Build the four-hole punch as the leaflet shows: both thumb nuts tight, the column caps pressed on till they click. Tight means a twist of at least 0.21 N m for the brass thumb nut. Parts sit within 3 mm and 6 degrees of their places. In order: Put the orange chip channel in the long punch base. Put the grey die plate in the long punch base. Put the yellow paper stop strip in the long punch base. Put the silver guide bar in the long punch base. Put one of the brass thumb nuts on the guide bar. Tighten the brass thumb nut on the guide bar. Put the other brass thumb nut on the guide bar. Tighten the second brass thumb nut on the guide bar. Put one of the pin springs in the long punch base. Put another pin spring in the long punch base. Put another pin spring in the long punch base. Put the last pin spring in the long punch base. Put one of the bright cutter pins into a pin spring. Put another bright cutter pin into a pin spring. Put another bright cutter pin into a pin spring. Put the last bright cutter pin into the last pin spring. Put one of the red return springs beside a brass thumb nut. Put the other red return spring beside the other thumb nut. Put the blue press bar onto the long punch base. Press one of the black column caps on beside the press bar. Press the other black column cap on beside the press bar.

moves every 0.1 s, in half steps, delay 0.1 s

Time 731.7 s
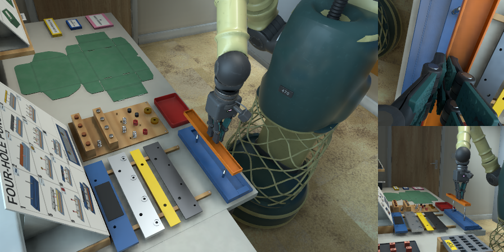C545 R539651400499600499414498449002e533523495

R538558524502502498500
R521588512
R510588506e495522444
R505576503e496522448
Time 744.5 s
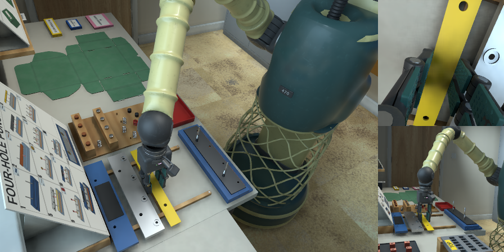C545 R493681374500600499414499449031e510555470

R507486505e498494511
R519462510
R538442522
R561438535
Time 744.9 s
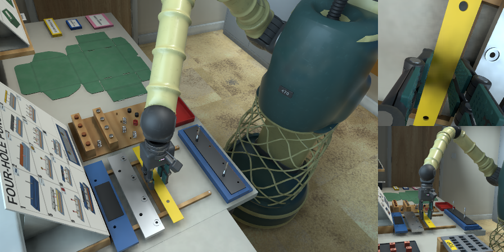C545 R495676375499600499414499449031e511552472

R573444543
R578452546
R583456549
R585458548e535450543
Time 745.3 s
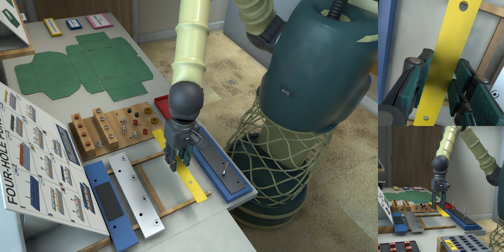C545 R512664384499600499414498449031e520539481

R585460548
R581464549
R573478543
R559498534
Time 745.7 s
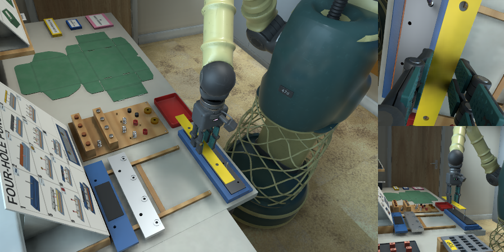C545 R530656395499600499414498449031e529528490

R537512520
R514508509
hold
hold
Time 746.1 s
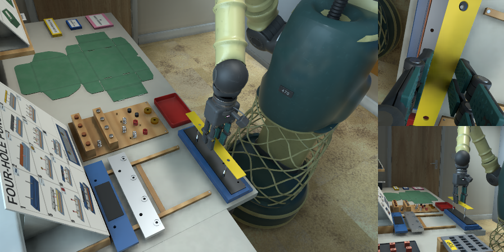C545 R536657399500600499414499449031e533525492

hold
R502510500
R500522500
R500528500
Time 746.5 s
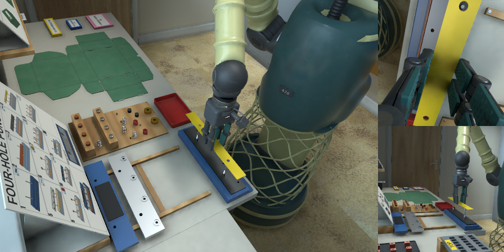C545 R537659399500600499414499449031e533525491

R500526500
R502526500
R502526500
R500528500
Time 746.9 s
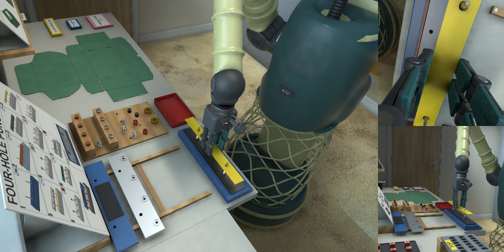C545 R537665399500600499414499449031e532527488

R500528500
R500526500
R500526502e489514488
R500528502e489514486
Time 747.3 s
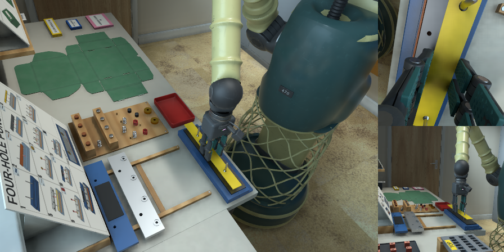C545 R536671399500600499414499449031e532529484

R500526500e496510484
R500524500e499508486
R500514500e500504492
Re502500498
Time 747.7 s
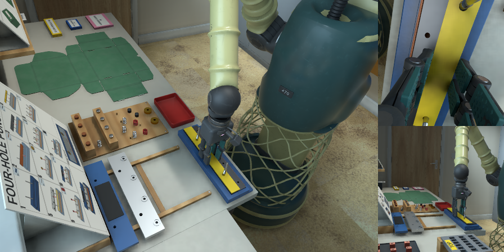C545 R536676399500600499414500449031e530531481

hold
hold
R500502500500500500532
hold
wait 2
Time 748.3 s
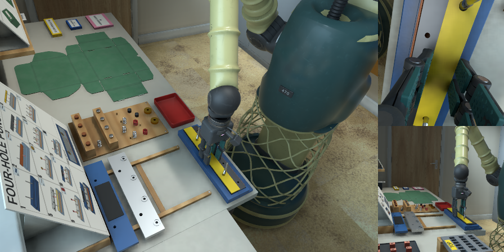C545 R536676399500600499414500449031e530531481

hold
hold
hold
hold
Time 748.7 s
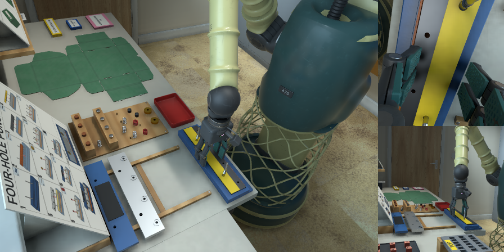C545 R536676399500600499414500449063e530531480

R502494500
R500490500
R486482493
R462474476
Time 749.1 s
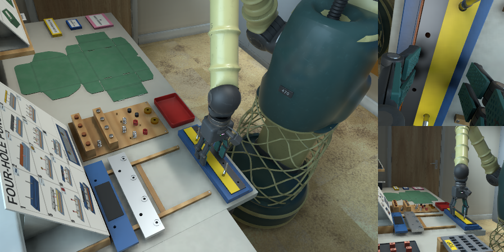C545 R536675399500600499414499449063e530531481

R438474463
R424484456
R419492451
R419496451
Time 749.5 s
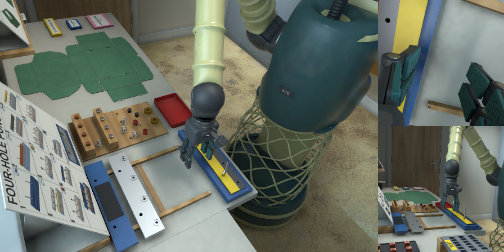C545 R522670390500600499414500449063e524534482

R419496451
R417496451
R417496451
R417496451e465544481
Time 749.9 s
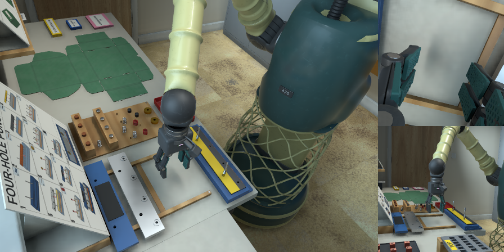C545 R504669380500600500414500449063e517543478

R419496453
R419498453
R432504456
R447510465
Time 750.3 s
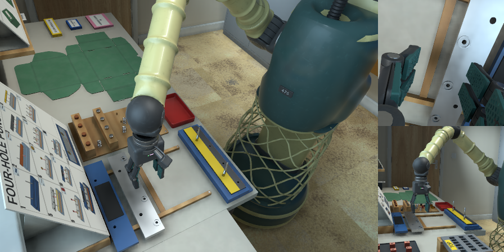C545 R486669370500600500414500450063e510553473

R466510479
R486506491
hold
hold
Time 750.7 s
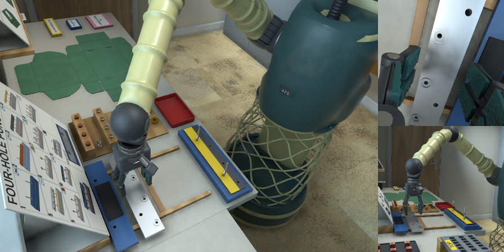C545 R479671366500600500414500450063e507559469

hold
R500516500
R500532500
R500538500
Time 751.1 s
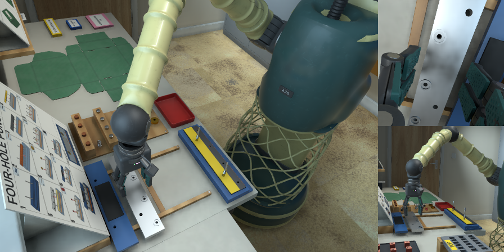C545 R479673366499600499414499449063e507559468

R498530500
R500524500
R500520500
R500512500
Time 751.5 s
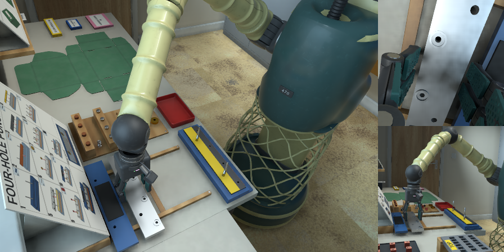C545 R479680366500600499414499450063e506562466

hold
R502498500
hold
R502500500500500500479
